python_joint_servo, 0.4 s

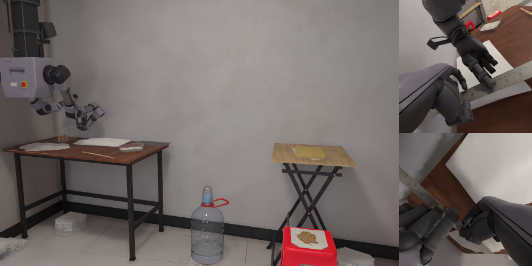R joints 32 -13 66 39 -104 89, 523 39 888, -29 96 -5, 2 -5 -100, 0, tips 15 40 124, 21 52 124, 5 51 125, -12 43 56, -28 40 51. L joints 36 -15 71 22 -94 -62, 582 49 887, -4 0 -100, -27 96 2, 13, tips 14 -26 109, 22 -64 109, 5 -45 63, -12 -42 56, -28 -40 51. Torso joints 481. Base. Camera -1742 -1739 1279, 94 30 -17, 30 -95 0
right.servo_j([0.561, -0.233, 1.147, 0.684, -1.811, 1.552])
right.gripper.move(0.000)
right.move_thumb(0.015, 0.040, 0.124)
right.move_index(0.021, 0.052, 0.124)
right.move_middle(0.005, 0.051, 0.125)
right.move_ring(-0.012, 0.043, 0.056)
right.move_little(-0.028, 0.040, 0.051)
left.servo_j([0.629, -0.258, 1.238, 0.382, -1.645, -1.082])
left.gripper.move(0.013)
left.move_thumb(0.014, -0.026, 0.109)
left.move_index(0.022, -0.064, 0.109)
left.move_middle(0.005, -0.045, 0.063)
left.move_ring(-0.012, -0.042, 0.056)
left.move_little(-0.028, -0.040, 0.051)
torso.move(0.481)
base.move(0.000, 0.000, 0.000)

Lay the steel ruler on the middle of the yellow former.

right.servo_j([0.561, -0.231, 1.148, 0.686, -1.813, 1.553])
right.move_thumb(0.017, 0.052, 0.120)
right.move_index(0.021, 0.048, 0.123)
right.move_middle(0.005, 0.043, 0.122)
right.move_little(-0.027, 0.040, 0.051)
left.servo_j([0.629, -0.260, 1.238, 0.381, -1.646, -1.081])
left.gripper.move(0.000)
left.move_thumb(0.016, -0.038, 0.104)
left.move_index(0.022, -0.053, 0.104)
left.move_little(-0.027, -0.040, 0.051)
base.move(-0.011, -0.051, -0.002)
